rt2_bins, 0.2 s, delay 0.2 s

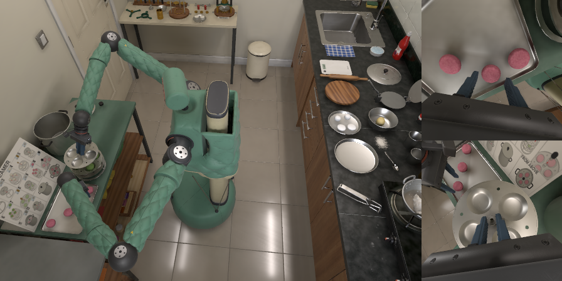R 641 209 944, 21 46 -87, 91 -41 0, 19. L 590 437 828, 0 0 -100, -70 -71 0, 58. Base. Camera -198 1069 2274, 7 -60 -80, -100 -9 -2

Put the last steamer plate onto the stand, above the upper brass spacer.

0 128 128 125 128 128 128 254 128 128 128 128 128 128 120 128 128 128
